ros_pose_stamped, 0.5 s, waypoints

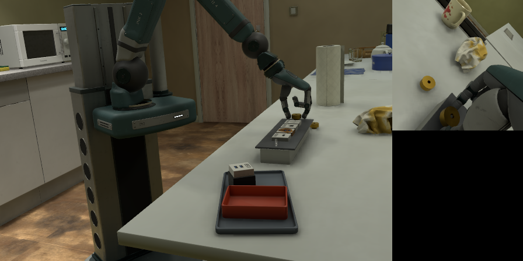R 451 331 59, 0 0 -100, 78 62 0, 17, tips 14 23 125, 16 68 126, 7 43 71. Base. Camera 1216 -565 318, -80 55 -24, 58 81 -8
pose: {position: {x: 0.4512, y: 0.3307, z: 0.0587}, orientation: {x: -0.434, y: -0.901, z: 0.002, w: 0.000}}
gripper: {position: 0.0172}
thumb: {thumb_x: 0.0141, thumb_y: 0.0232, thumb_z: 0.1246}
index: {index_x: 0.0161, index_y: 0.0676, index_z: 0.1256}
middle: {middle_x: 0.0069, middle_y: 0.0431, middle_z: 0.0705}
base: {forward: 0.0000, left: 0.0000, turn_left: 0.000}

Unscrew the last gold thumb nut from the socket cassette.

pose: {position: {x: 0.4513, y: 0.3308, z: 0.0588}, orientation: {x: -0.433, y: -0.901, z: 0.001, w: 0.001}}
gripper: {position: 0.0000}
thumb: {thumb_x: 0.0117, thumb_y: 0.0371, thumb_z: 0.1224}
index: {index_x: 0.0192, index_y: 0.0542, index_z: 0.1231}
middle: {middle_x: 0.0069, middle_y: 0.0432, middle_z: 0.0699}
